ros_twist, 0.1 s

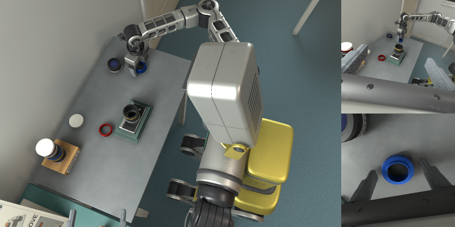R 466 -303 739, 0 0 -100, -19 -98 0, 83. L 320 302 1048, 30 -93 -21, -95 -30 -7, 110. Base. Camera 140 264 1737, 12 -36 -92, -96 -29 -1

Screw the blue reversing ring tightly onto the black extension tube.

right_twist: {linear: {x: 0.000, y: 0.000, z: 0.000}, angular: {x: 0.00, y: 0.00, z: 0.00}}
right_gripper: {position: 0.083}
left_twist: {linear: {x: 0.000, y: 0.000, z: 0.000}, angular: {x: 0.00, y: 0.00, z: 0.00}}
left_gripper: {position: 0.110}
cmd_vel: {linear: {x: 0.000, y: 0.000}, angular: {z: 0.00}}
